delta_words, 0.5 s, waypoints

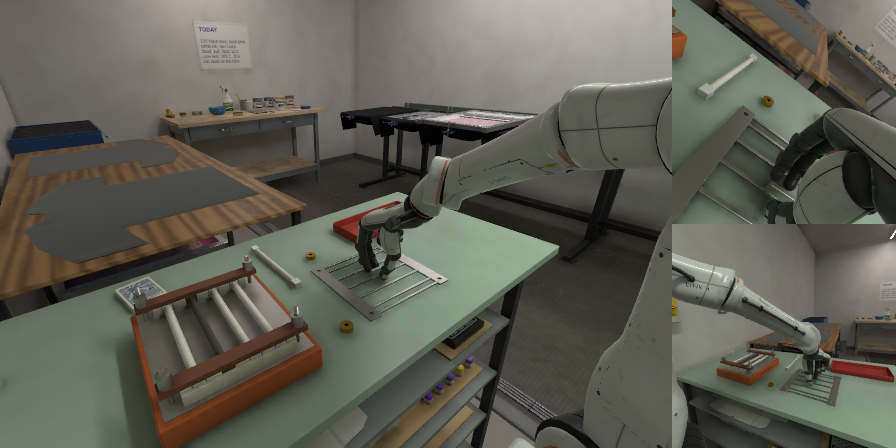R 90 443 699, -4 100 6, -59 -7 81, 22, tips 21 45 176, 33 88 178, 9 88 178, -14 58 91, -31 56 81. Base. Camera 468, -1 42 91, 100 2 0

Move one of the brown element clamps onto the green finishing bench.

R left 8 up 101 near 11 open 16t500492500i500508500m500508500r500499503l501499503 B500500500
